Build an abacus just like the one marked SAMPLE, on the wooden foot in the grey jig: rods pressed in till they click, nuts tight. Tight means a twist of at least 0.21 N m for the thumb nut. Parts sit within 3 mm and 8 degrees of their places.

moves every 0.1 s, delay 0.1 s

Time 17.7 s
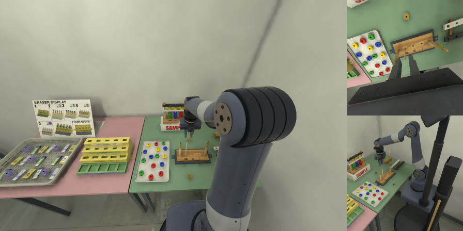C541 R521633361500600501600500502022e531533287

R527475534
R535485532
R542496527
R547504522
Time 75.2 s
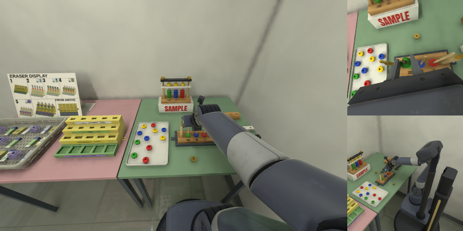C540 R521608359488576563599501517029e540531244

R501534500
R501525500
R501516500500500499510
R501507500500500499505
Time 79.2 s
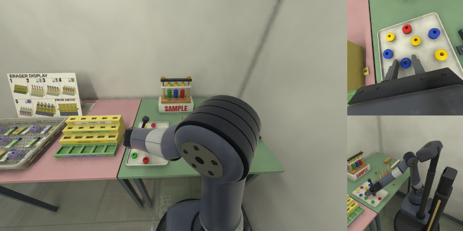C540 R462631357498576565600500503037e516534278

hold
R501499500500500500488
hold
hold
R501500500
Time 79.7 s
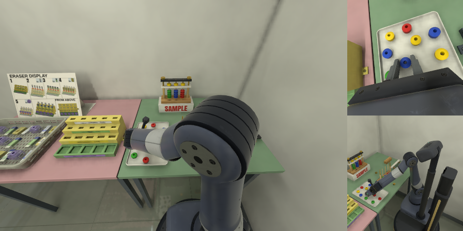C540 R462632357498576565600500504030e515534278

hold
R501500500500500500495
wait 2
R501492500
R503483499
R513473497
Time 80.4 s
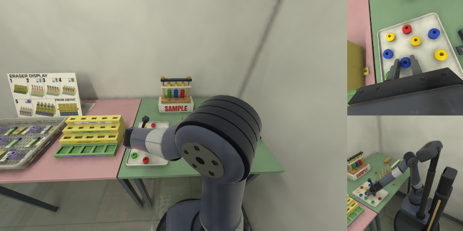C540 R463630357498576565600500504029e516534277

R524466494
R535464492
R542465490
R545466490
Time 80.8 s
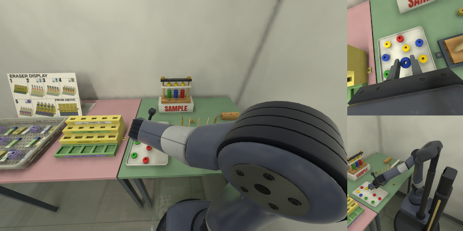C540 R474615354497576565600500504029e528530269

R545467490
R545467489
R544468490
R547470494
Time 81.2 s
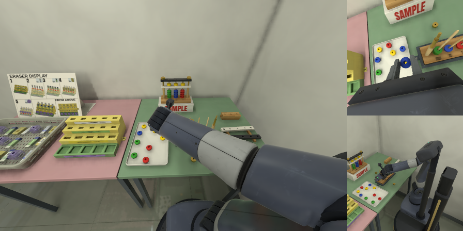C540 R493601350497576565600500504029e545530252

R549474500
R551479508500501500500
R552485514
R549493520
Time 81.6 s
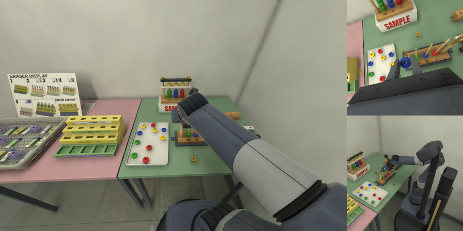C540 R514591351497576564600501504029e549533237

R545497522
R534500519
R523500513
R511500506
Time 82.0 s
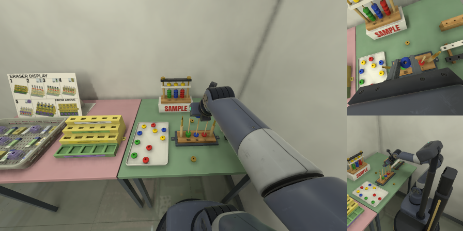C540 R531590358497576564600500503029e540533237

hold
hold
hold
hold
hold
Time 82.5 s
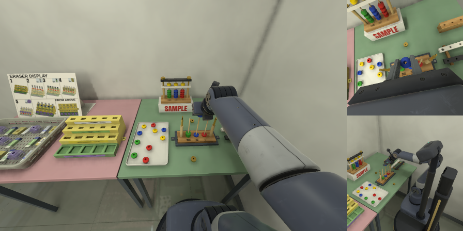C540 R533590359498576565600500503029e539532238

R500500501
hold
R500500500
hold
R500500500
R500501500
R500505500
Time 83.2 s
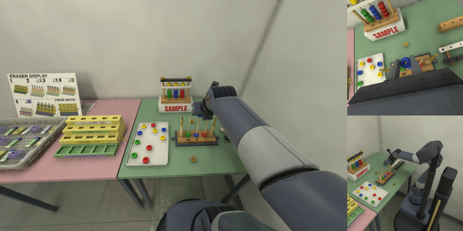C540 R533590359498576565600500503029e539532238

R501509501
R501512501
R501515500
R500521500
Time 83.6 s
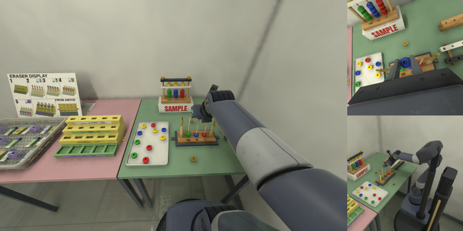C540 R533594359498576564600500503029e539532239

R500529500
R501537500
R501543500
R501542500
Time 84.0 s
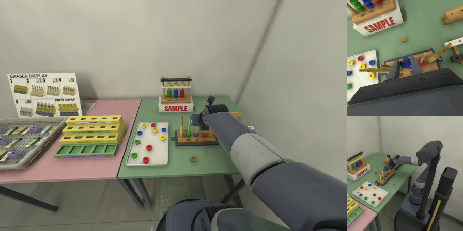C540 R533608360498576564600500503029e539531243

R501535500
R501525500
R500516500500500500510
R501507500500500500505
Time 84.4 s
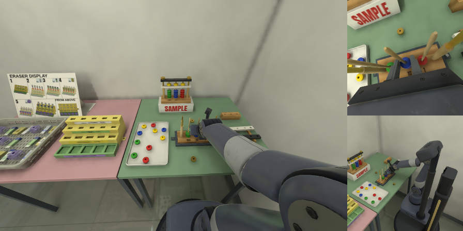C540 R533622360498576565600500503029e538530251

R501502500
hold
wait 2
R500498493
R500496485
